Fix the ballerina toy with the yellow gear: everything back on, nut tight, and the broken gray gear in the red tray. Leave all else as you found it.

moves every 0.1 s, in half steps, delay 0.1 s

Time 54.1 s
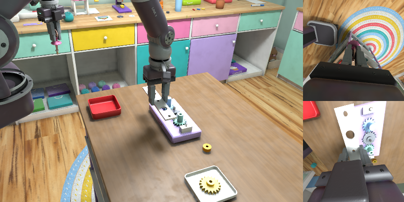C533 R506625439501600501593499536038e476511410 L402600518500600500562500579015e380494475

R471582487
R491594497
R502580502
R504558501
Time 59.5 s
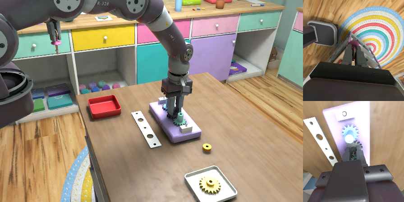C533 R524639445500600500594500535021e485534413 L402600518500600500562500579015e379494475

R502458500
R502462500
R502474500
R502488500
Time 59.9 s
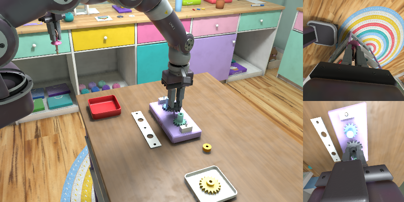C533 R524630445500600501594499535021e484527412 L402600518500600500562500579015e380494475

R502496500
hold
hold
R502490500
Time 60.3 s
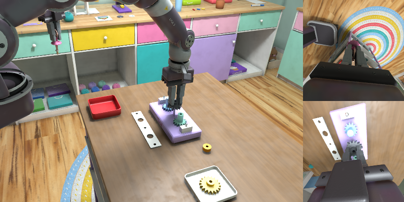C533 R524628445500600500594500535021e484525412 L402600518500600500562500579015e380494475

R502474500
R494460501
R483456505
R455470512498500500500
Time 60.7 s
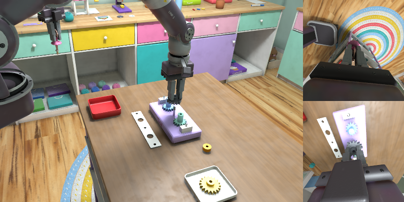C533 R523622446500600501594499535021e483521411 L402600518500600500562500579015e380494475

R430488518
R415498523
R407500525
R405502525
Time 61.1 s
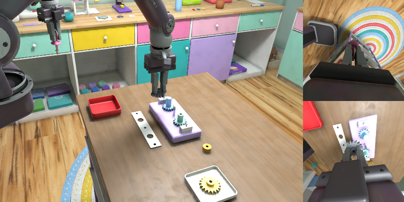C533 R507619450501600500594499535021e475512414 L402600518500600500562500579015e379494475

R403502525
R403502525
R403502525
R405502525
